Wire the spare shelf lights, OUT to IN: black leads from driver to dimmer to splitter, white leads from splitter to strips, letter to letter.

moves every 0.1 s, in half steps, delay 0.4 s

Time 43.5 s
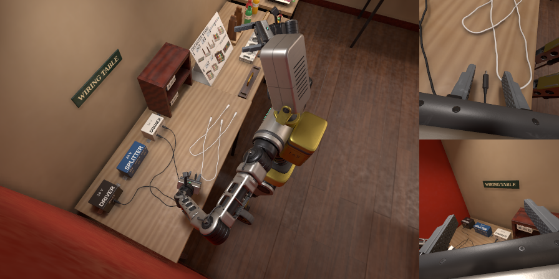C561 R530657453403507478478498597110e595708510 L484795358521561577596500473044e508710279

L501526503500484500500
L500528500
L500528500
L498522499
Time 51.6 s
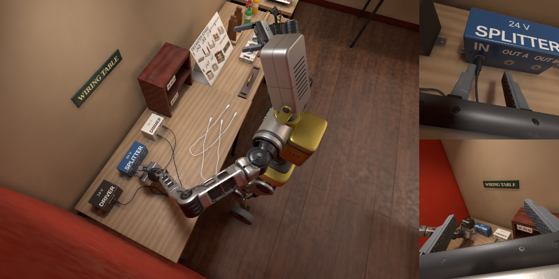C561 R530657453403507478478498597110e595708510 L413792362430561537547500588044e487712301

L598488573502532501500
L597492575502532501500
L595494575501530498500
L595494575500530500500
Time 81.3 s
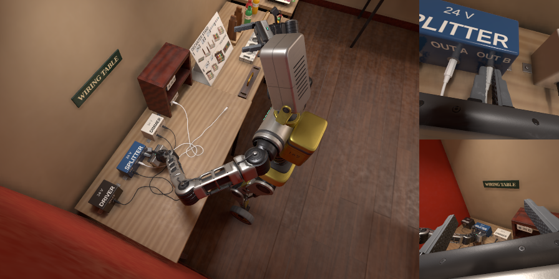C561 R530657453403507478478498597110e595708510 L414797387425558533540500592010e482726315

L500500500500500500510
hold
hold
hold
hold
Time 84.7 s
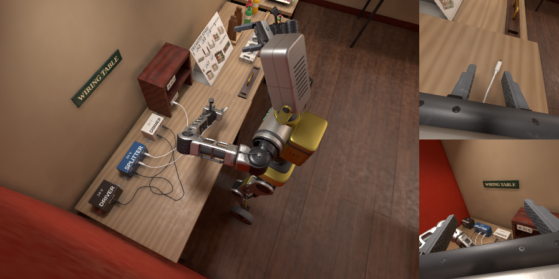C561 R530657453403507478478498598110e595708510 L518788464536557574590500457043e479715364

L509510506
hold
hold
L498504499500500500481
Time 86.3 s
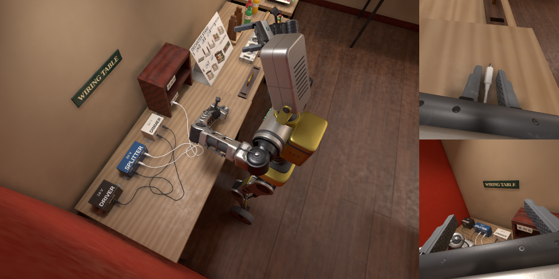C561 R530657453403507478478498597110e595708510 L528804473550557565579500439024e491727383

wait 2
L495484502499492502500
L489464500499486502500
L483444500500476500500
L475440499501468498500
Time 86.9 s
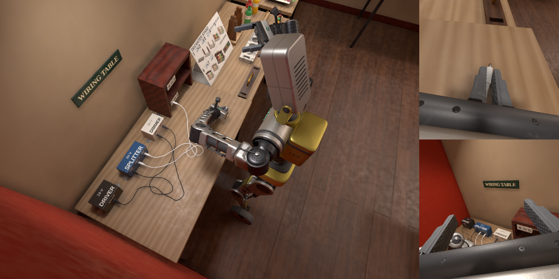C561 R530657452403507478478498597110e595708510 L529804473551557565579500438010e491727382

L467440497501462498500
L460444497500462500500
L457446496500462500500e479478466
L455446493500462500500e481482467
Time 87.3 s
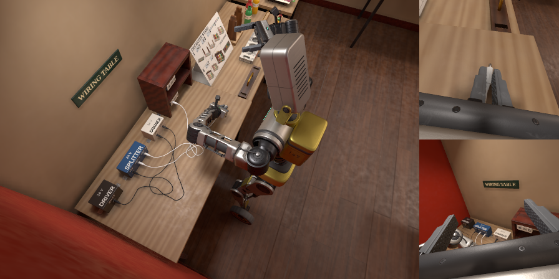C561 R530657453403507478478498597110e595708510 L526798473543558569585500447010e487722380

L452450491500462500500e484482470
L449452493502462501500
L447452492500460500500
L448454490500460500500
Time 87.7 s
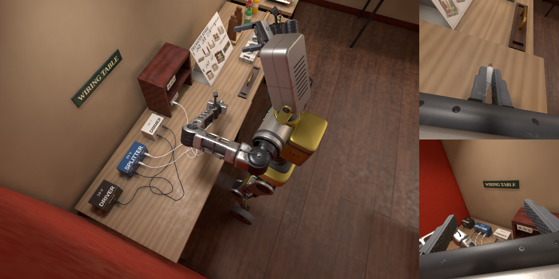C561 R530657453403507478478498597110e595708510 L518785472523557579596500472010e482716373

L445454491500462500500
L444458490500462500500
L442456490500462500500
L442460488500462500500
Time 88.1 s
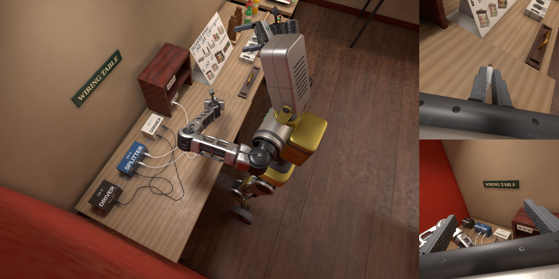C561 R530657453403507478478498597110e595708510 L508775470500557582600500501010e480712367

L442460490500460500500
L442462490500460500500
L440460489500462500500
L438462488500462500500
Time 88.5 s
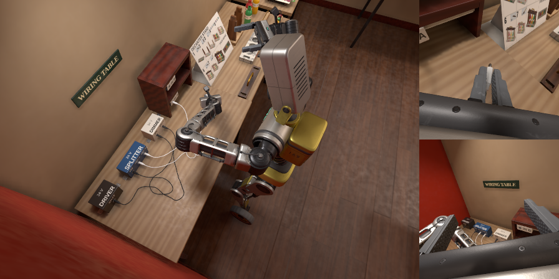C561 R530657453403507478478498597110e595708510 L496766468477557579596500528010e479707365

L439464491500462500500
L439466491499460502500
L437470490499460502500
L436470492500462500500
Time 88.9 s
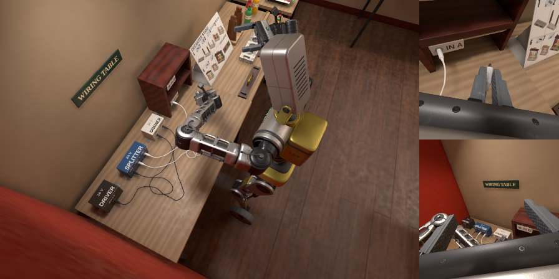C561 R530657453403507478478498597110e595708510 L483757465455557569584500554010e479703365

L435474496500462500500
L438478499500464500500
L447486504500472500500
L457492506500482500500
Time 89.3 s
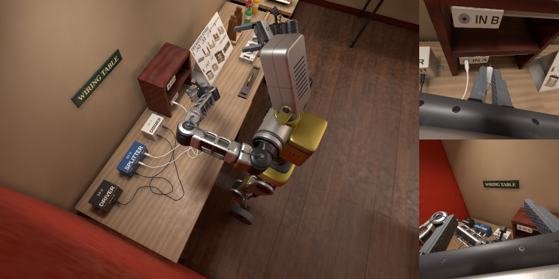C561 R530657453403507478478498598110e595708510 L470750463437557553565500576010e480700368

L475498503
L491500501502498501500
hold
hold
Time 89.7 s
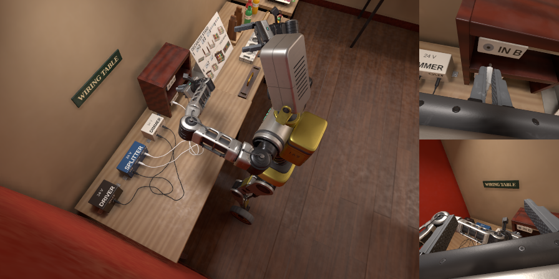C561 R530657453403507478478498598110e595708510 L457745462426557536544500590010e483699373

hold
hold
hold
L502500501
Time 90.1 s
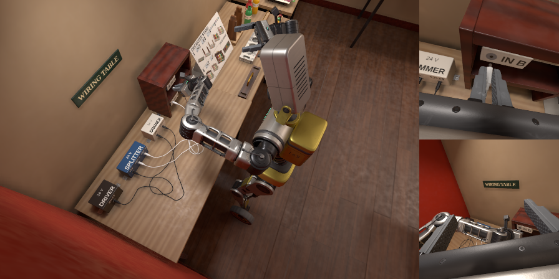C561 R530657453403507478478498597110e595708510 L454745462425557534540500591010e483699374

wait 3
L492498503
L485496505497500501500
L483496506
L484498507
L484498507502498501500
L483496504501498503500
L481494503
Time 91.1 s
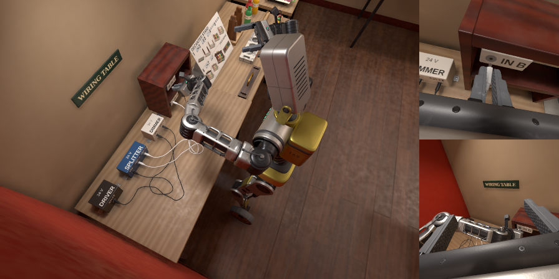C561 R530657453403507478478498597110e595708510 L453745463425557533540500591010e483699375

L475492503502498505500
L469490503
L464488503503498508500
L465488501
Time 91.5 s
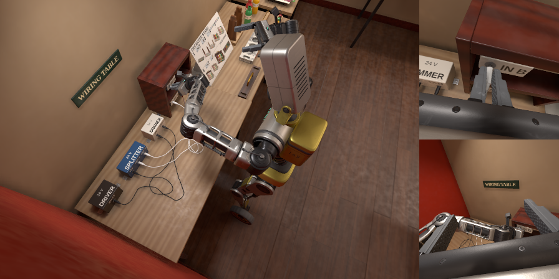C561 R530657453403507478478498597110e595708510 L450745464425557533540501592010e484700376

L470490501
L486494499502498505500
L501498498502498501500
L505500498500498500500
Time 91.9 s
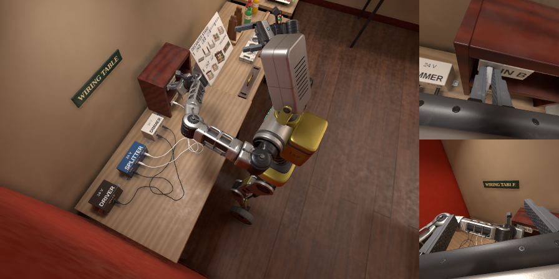C561 R531657452403507478478498597110e595708510 L449745465425557533541501591010e484700376

hold
hold
L503500497500500500500
hold
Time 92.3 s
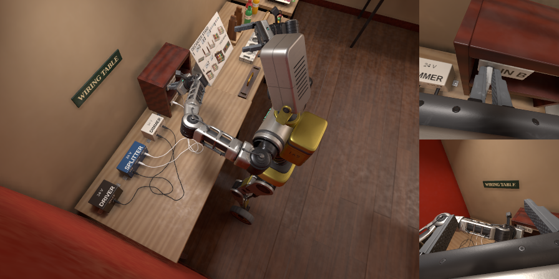C561 R530657453403507478478498597110e595708510 L449745465425557533540500592010e484700376

L500500500
hold
hold
hold
L501500498500500500511
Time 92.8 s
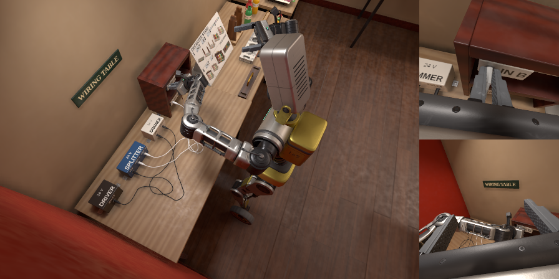C561 R530657453403507478478498597110e595708510 L449745465424556533540500592010e484700376

hold
hold
hold
L502498501
L518490492
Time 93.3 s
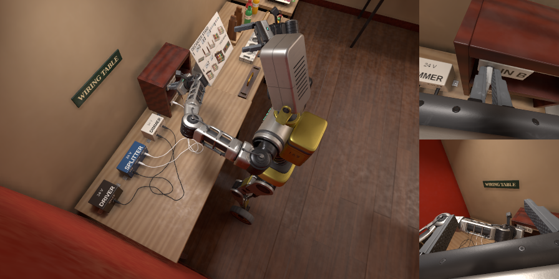C561 R530657453403507478478498597110e595708510 L449745465424557533540500592018e484700376

L542480482
L558460474
L564442470
L564432470
L561428472498500499523
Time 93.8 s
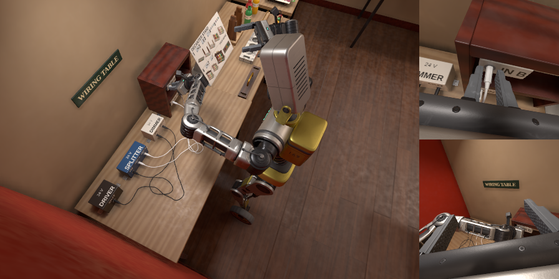C561 R530657453403507478478498597110e595708510 L450744464424557533540500592021e484700376

L553436476
L540450480
L524472488
hold
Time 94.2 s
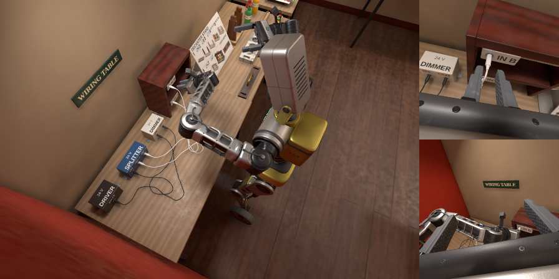C561 R530657453403507478478498597110e595708510 L463733458424556533540500592021e483693372

hold
hold
hold
L500500500
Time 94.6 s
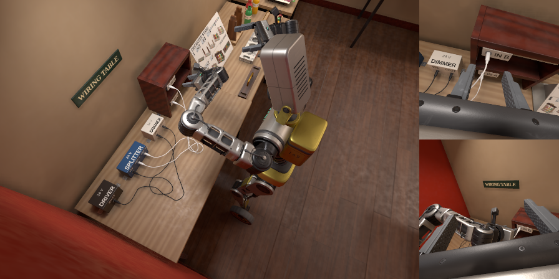C561 R530657453403507478478498597110e595708510 L472722454425557533540501591044e484686371

hold
hold
hold
hold
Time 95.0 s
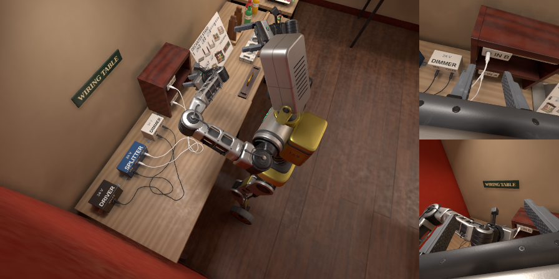C561 R530657453403507478478498597110e595708510 L472722454425557533540501592044e484686371

hold
hold
hold
hold
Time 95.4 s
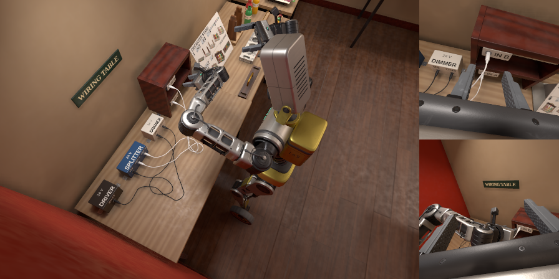C561 R530657453403507478478498597110e595708510 L472722454425557533540501592044e484686371

done
